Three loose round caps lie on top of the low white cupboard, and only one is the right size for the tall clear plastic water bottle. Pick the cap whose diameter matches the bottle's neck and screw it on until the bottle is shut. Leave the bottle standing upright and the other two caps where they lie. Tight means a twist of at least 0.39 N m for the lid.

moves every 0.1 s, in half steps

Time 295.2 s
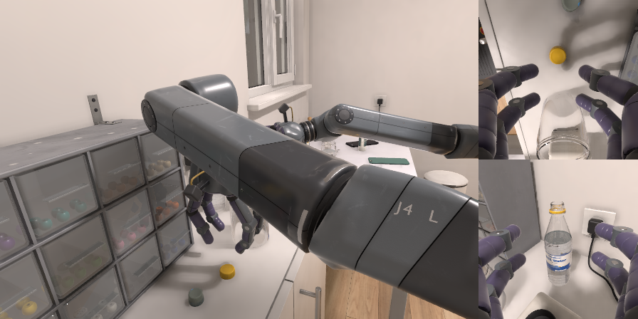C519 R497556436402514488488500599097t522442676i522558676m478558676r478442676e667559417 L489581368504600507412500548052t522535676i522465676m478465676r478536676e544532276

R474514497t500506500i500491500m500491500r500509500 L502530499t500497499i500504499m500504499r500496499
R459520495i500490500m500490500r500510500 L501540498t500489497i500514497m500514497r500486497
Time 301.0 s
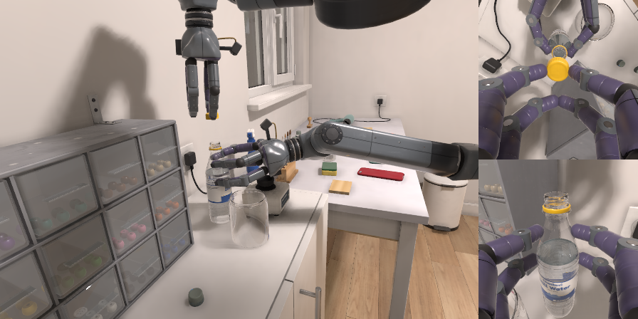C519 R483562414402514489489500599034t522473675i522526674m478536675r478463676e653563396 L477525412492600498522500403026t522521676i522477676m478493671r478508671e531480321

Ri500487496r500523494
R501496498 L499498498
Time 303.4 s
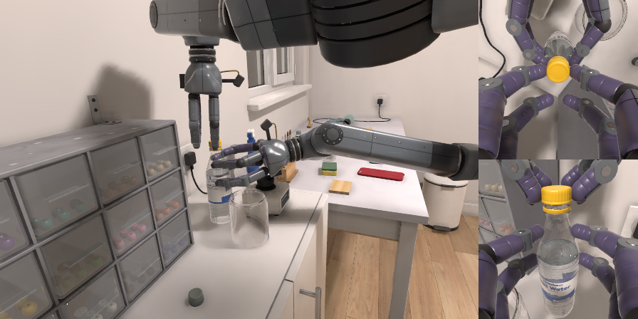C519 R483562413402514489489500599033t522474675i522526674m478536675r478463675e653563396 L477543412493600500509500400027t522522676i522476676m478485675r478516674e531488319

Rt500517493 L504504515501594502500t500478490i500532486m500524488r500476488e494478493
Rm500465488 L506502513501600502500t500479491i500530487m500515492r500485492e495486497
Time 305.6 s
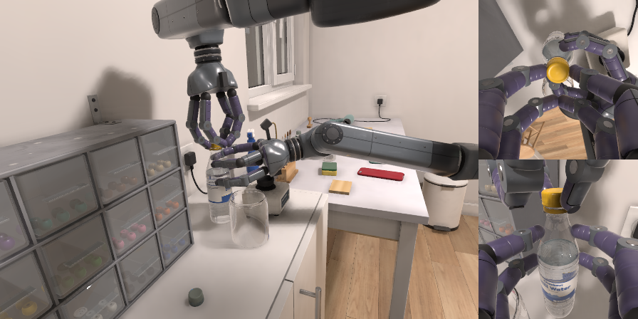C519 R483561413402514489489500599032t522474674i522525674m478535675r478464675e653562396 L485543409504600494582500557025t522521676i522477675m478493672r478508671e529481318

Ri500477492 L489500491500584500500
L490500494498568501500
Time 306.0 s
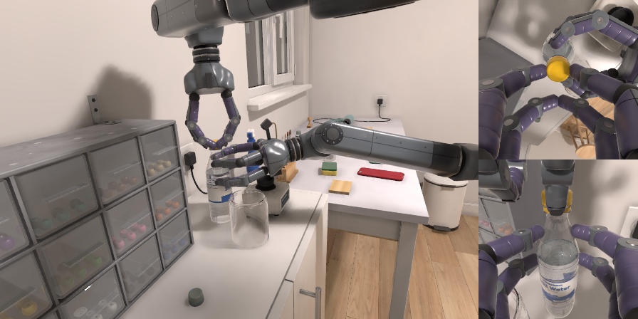C519 R483561413402514489489500599032t522474674i522525674m478535675r478464675e653562395 L483543407501600492599500513025t523521676i522477675m478493672r478508671e529480317

hold
Li501522492m500508496r500492496
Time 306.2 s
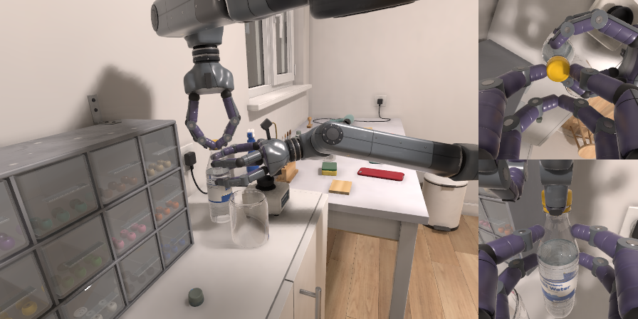C519 R483561414402514490490500599032t522474674i522525674m478535675r478464675e653562395 L483543407501600492599500511025t523521676i522477675m478493672r478508671e529480317

L502500499500504500500
L499500498500518500500e499504502
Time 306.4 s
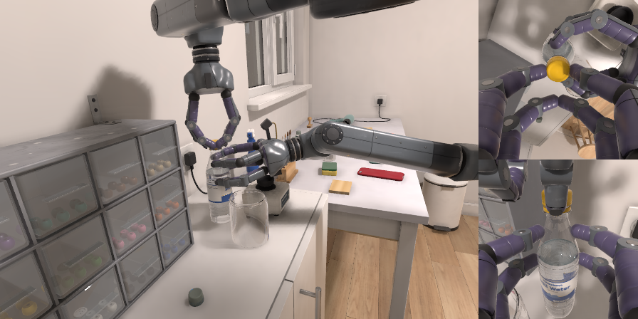C519 R483561413402514490490500599032t522474674i522525674m478535675r478464675e653562395 L483543407501600492599500511025t523521676i522477675m478493672r478508671e529480317

L496500499500534500500
R502496499500496500500 L494498500500538500500i501522492
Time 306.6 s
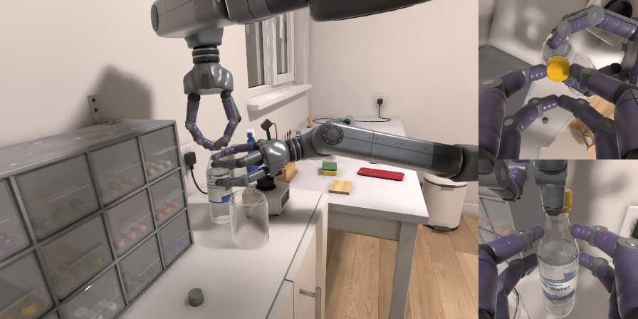C519 R483562413402514490490500599032t522474674i522525674m478535675r478464675e653563394 L482543407500600492600500502025t524521676i522477675m478493672r478508671e529481317

L496498499500532500500i502522492
L498498501500518500500t499485494i502521492
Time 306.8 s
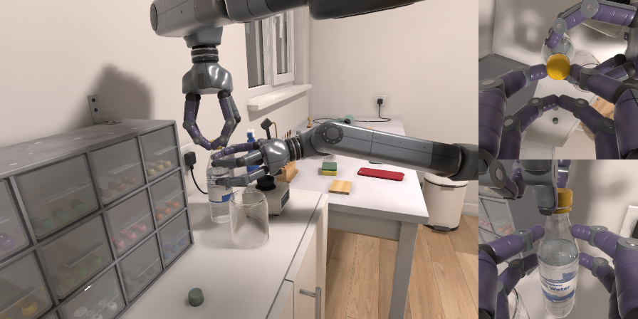C519 R483561414402514489489500599032t522475674i522526674m478535675r478464675e653563396 L481543407499600492599500487024t523521676i522478675m478493672r478508671e529480317

R501498496 Li502521492
Li502520493m500507497r500493497
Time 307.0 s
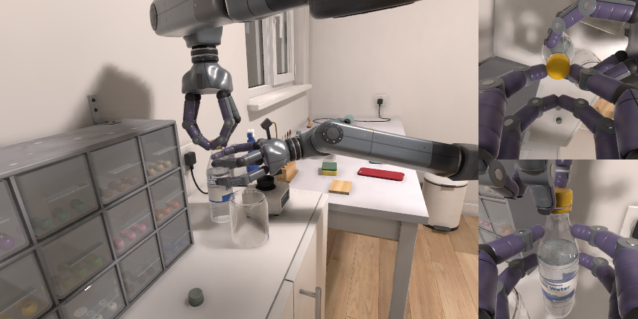C519 R483561414402514489489501599032t522475674i522526674m478535675r478464675e653563396 L481543407499600492599499484024t523521676i522478675m478493672r478508671e529480317

L502500501501502502500i502520493
Li502520493
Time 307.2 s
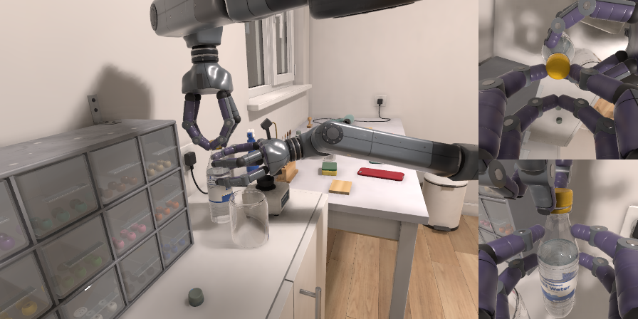C519 R483561414402514489489501599032t522475674i522526674m478535675r478464675e653563396 L481543407499600492599500484024t523521676i522478675m478493672r478508672e529480317

Li502520493
L501498502500500500500t499489496i502515495m500505498r500495498
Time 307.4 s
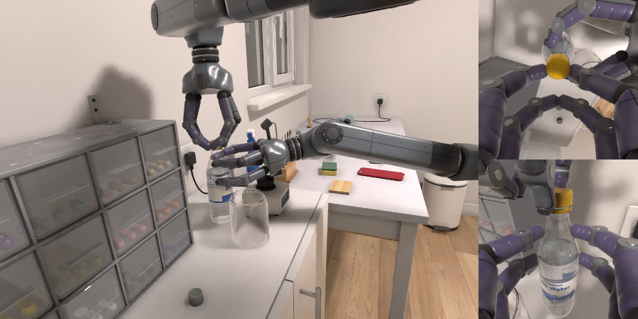C519 R483561414402514489489501599032t522475674i522526674m478535675r478464675e653563396 L481543407498600492599500484024t523521676i522478675m478493672r478508672e529480317

L501498504t500496499i501505499m500502499r500498499
Lt500501500i500499500m500499500r500501500
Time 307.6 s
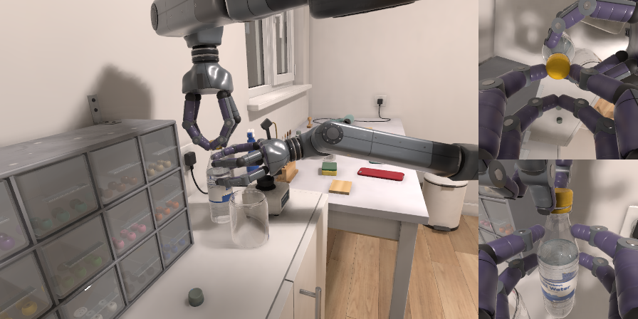C519 R483561414402514489489501599032t522475674i522526674m478535675r478464675e653563396 L481543407499600492599500484025t523521676i522478676m478493672r478508672e529480317

Lt500502500i500498500m500498500r500502500
Lt500503500i500497500m500497500r500503500
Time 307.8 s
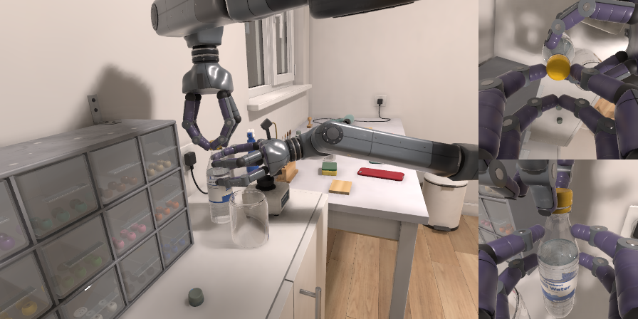C519 R483561414402514489489501599032t522475674i522526674m478535675r478464675e653563396 L481543407499600492599500484028t523523676i522476676m478492672r478509672e529480317

Lt500503499i500497499m500496500r500504500
Lt500509499i500490499m500483502r500516502
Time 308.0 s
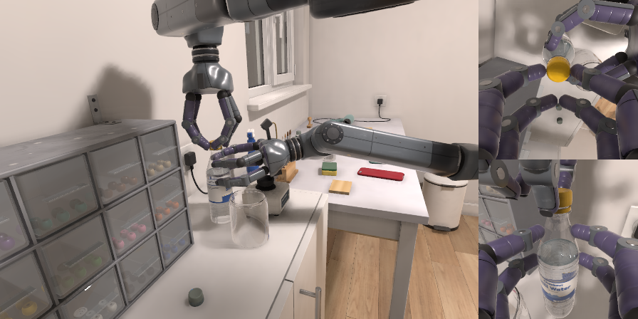C519 R483561413402514488488500599032t522474674i522526674m478535675r478464675e653563396 L481543407499600492599500484032t523525676i522474676m478490672r478511672e529480317

R500498500501500502500 Lt499507500i500492500m500482503r500517503
Lt499504500i500497501m500484503r500515503
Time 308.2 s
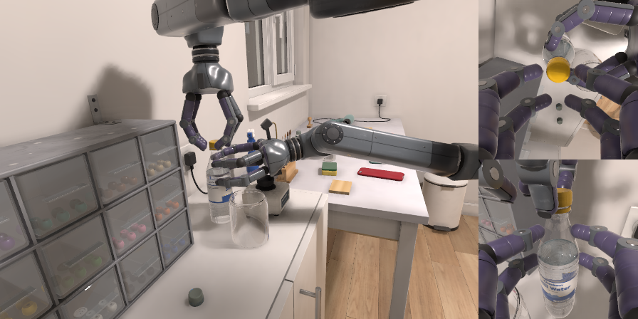C519 R483561413402514488488500599032t522474674i522526674m478535675r478464675e653563397 L481543407498600492599500484044t523531676i522468675m478478674r478522674e529480318

Lm500491502r500508502
Lr500504501
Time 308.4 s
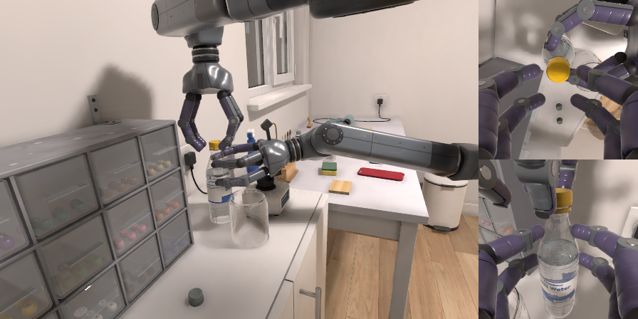C519 R483561413402514488488500599032t522474674i522526674m478535675r478464675e653563397 L481543407498600492599500484044t522531676i522468676m478471675r478529675e529480318

Li500501500r500502501
hold
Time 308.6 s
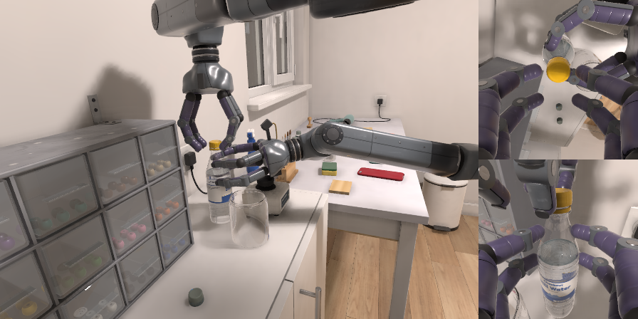C519 R483561413402514488488500599032t522474674i522526674m478535675r478464675e653563397 L481543407498600492599500484044t522531676i522469676m478470676r478530675e529480317

L502500501m500499500r500501500
L502500501500496500500
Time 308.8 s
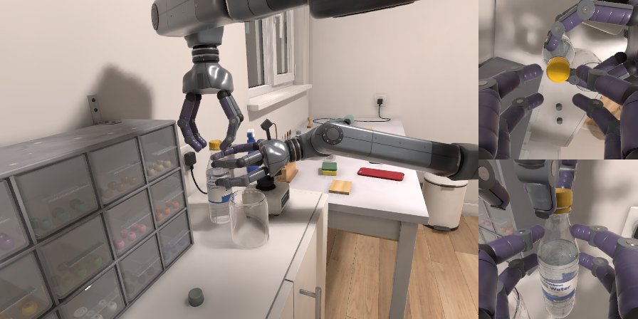C519 R483561413402514488488500599032t522474674i522526674m478535675r478464675e653563397 L481543407498600492599500484043t522531676i522469676m478470676r478531676e529480318

L504500501500480500500
L508498500500460500500
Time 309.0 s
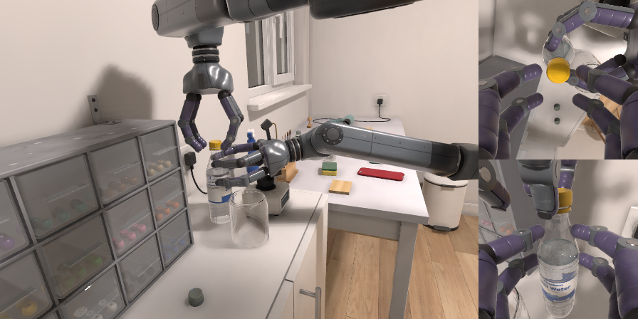C519 R483561413402514488488500599032t522474674i522526674m478535675r478464675e653563397 L482543407499600492600500490043t522531676i522469676m478469676r478531676e529480318

L513498501500436500500
L515500502500420500500
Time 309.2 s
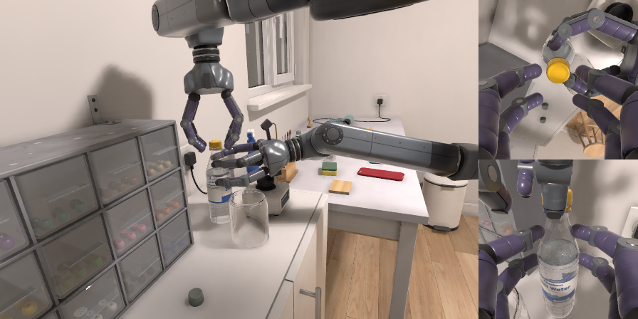C519 R483561413402514488488500599032t522474674i522526674m478535675r478464675e653563397 L483543408501600492599500514043t522531676i522469676m478469676r478531676e529480318

L516500504500420500500
L512500505500432500500
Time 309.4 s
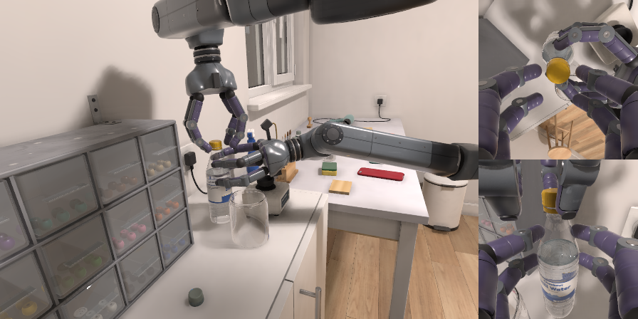C519 R483561413402514488488500599032t522474674i522526674m478535675r478464675e653563397 L484543408503600492590500543043t522531676i522469676m478469676r478531676e529481318

L507500502500460500500
L504500499500486500500
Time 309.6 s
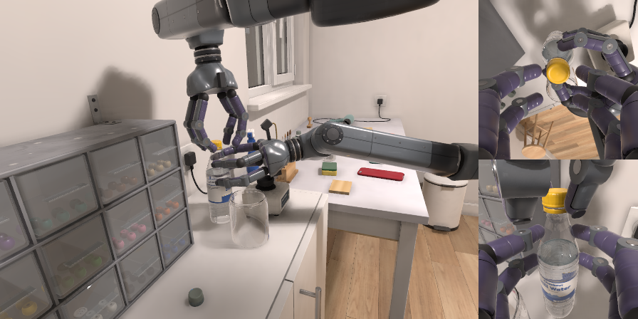C519 R483561413402514488488500599032t522474674i522526674m478535675r478464675e653563397 L485543409504600493582500558043t522531676i522469676m478469676r478531676e529481318

hold
hold
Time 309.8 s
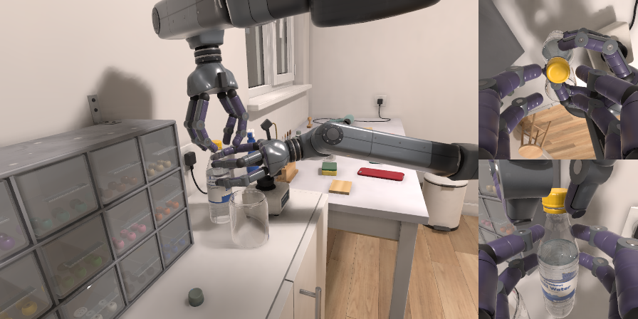C519 R483561413402514488488500599032t522474674i522526674m478535675r478464675e653563397 L485543408504600493581500559043t522531676i522469676m478469676r478531676e529482318

Lt500496500i500505500m500504500r500496500
Lt500489500i500512500m500512500r500489500
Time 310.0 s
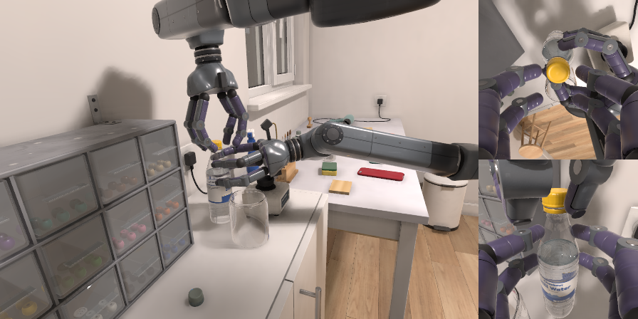C519 R483561413402514488488500599032t522474674i522526674m478535675r478464675e653563397 L485543408504600493581500559042t522530676i522470676m478470676r478530676e529482318

Lt500489500i500512500r500489500
Lt500488500i500513500m500512500r500488500
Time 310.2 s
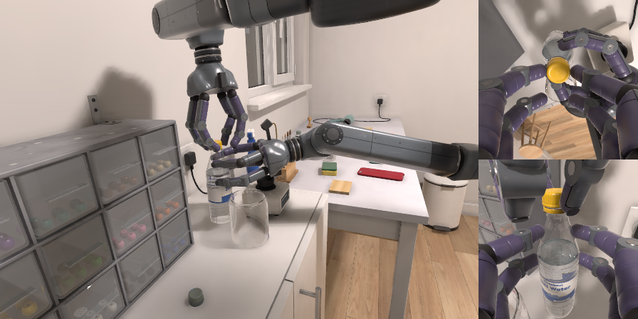C519 R483561413402514488488500599032t522474674i522526674m478535675r478464675e653563397 L485543408504600493581500559030t522524676i522475676m478476676r478525676e529482318

Rr500535487 Lt500499500i500503499m500501500r500499500
Lt500492496i500515494m500510496r500490496
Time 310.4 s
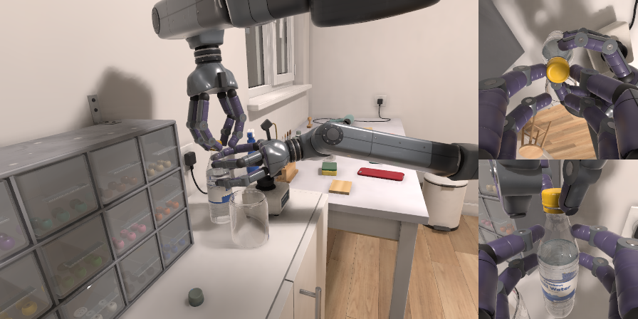C519 R483562413402514488488500599032t522474674i522526674m478535675r478464675e653563397 L485543408504600493581500559027t522522677i522476678m478482676r478518676e529481318

Lt500483492i500528487m500520490r500480490
Lt500477489i500535483m500528486r500472486
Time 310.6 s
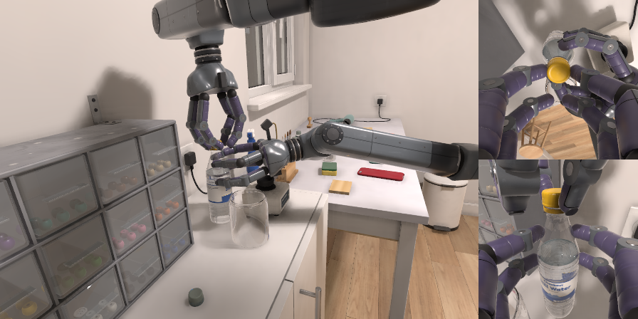C519 R483561413402514488488500599032t522475674i522526674m478535675r478464675e653563397 L485543408504600493581500559026t522523676i522478677m478485674r478515674e529482318

Li500533484m500519490r500481490
Lt500475490i500535484m500518492r500483492
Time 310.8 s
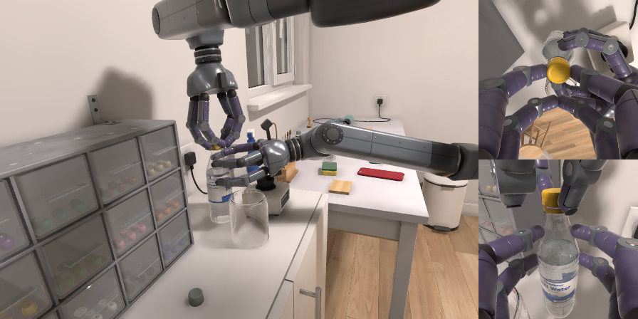C519 R483561413402514488488500599032t522475674i522526674m478535675r478464675e653563397 L485543408504600493581500559024t522521675i522478676m478493670r478507670e529482318

Lt500476490m500517491
Li500536483
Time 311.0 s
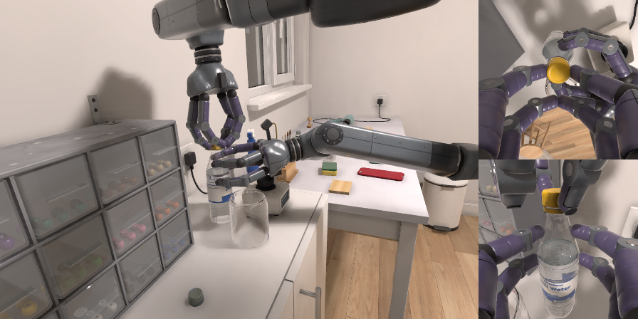C519 R483561413402514488488500599032t522475674i522526674m478535675r478464675e653563397 L485544408504600493581501559024t522521675i522478676m478494671r478507671e529482318

hold
L500498500502502499500
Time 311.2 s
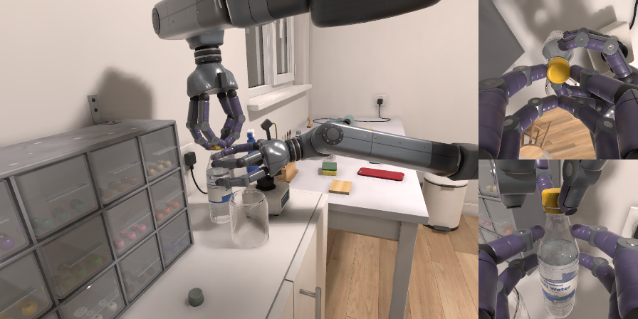C519 R483561413402514488488500599032t522475674i522526674m478535675r478464675e653563397 L485544408504600493581501559024t522521675i522478676m478494671r478507671e529482318

L499498498502512499500
L499498498500522500500
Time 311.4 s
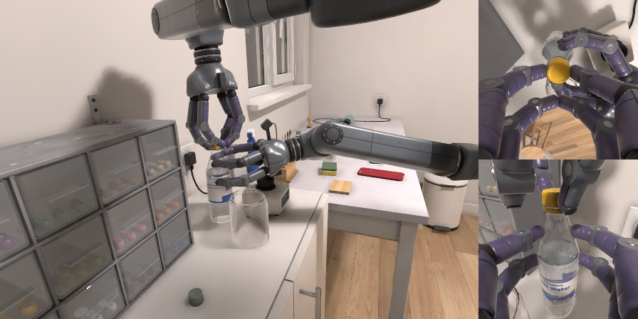C519 R483561413402514488488500599032t522475674i522526674m478535675r478464675e653563397 L485544408504600494583500555024t522521675i522478676m478494671r478507671e529482318

L498498499500522500500
L498498499500520500500
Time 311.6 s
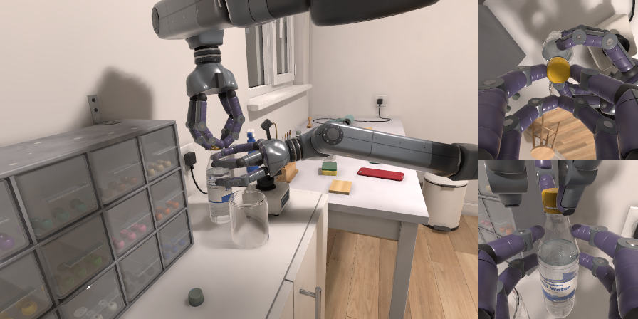C519 R483561413402514488488500599032t522475674i522526674m478535675r478464675e653563396 L485543408504600493587500548024t523521675i522478676m478494671r478507671e529481318

R502496499500500500500
hold
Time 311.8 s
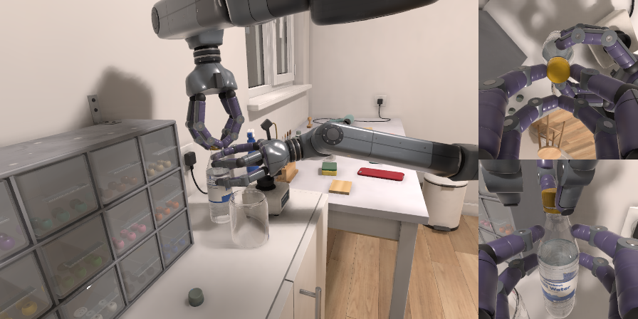C519 R483561413402514489489500599032t522474674i522526674m478535675r478464675e653563395 L484543408504600493590500545024t523521675i522478676m478494671r478507671e529481318

hold
L499498498500512500500
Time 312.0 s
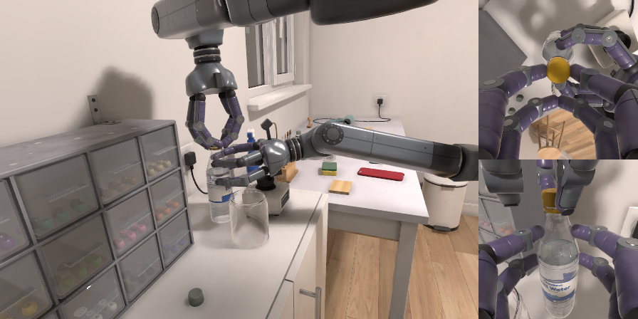C519 R483561413402514489489500599032t522474674i522526674m478535675r478464675e653563395 L484543408504600493589500545024t523521675i522478676m478494671r478507671e529481318

R500498500 L498498499500522500500
R500498500500496500500 L498498499500524500500
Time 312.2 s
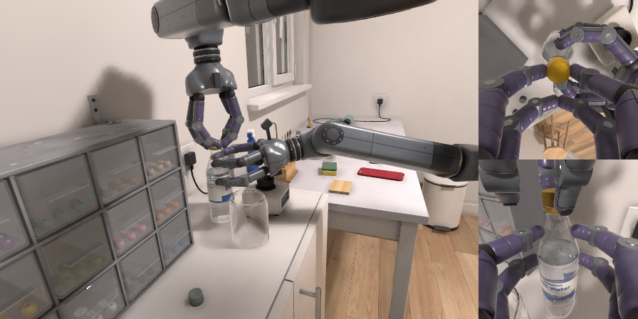C519 R483561413402514489489500599032t522474674i522526674m478535675r478464675e653563395 L484543408503600492592500538024t523521675i522478676m478494671r478507671e529481318

L498498499500520500500
L500498500500512500500
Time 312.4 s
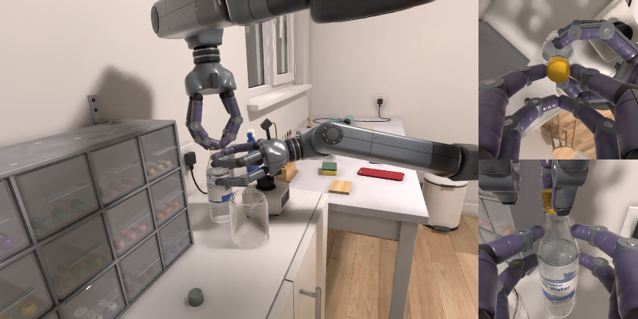C519 R483561414402514489489500599032t522474674i522526674m478535675r478464675e653563396 L484543408503600492595500532025t524522675i522478676m478494671r478507671e529481318

hold
hold
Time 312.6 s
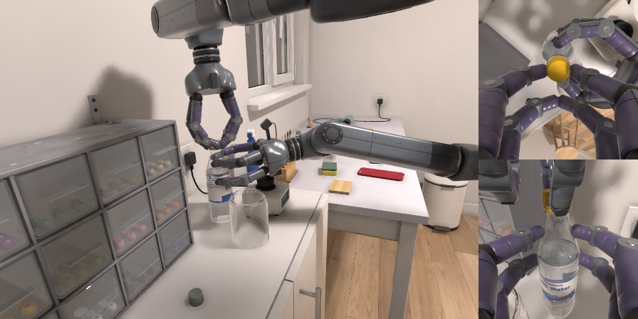C519 R483561414402514489489500599032t522475674i522526674m478535675r478464675e653563396 L484543408503600492595500530024t523521675i522478676m478494671r478507671e529481318

Li501535483m500517491
Lt499491501i500507501
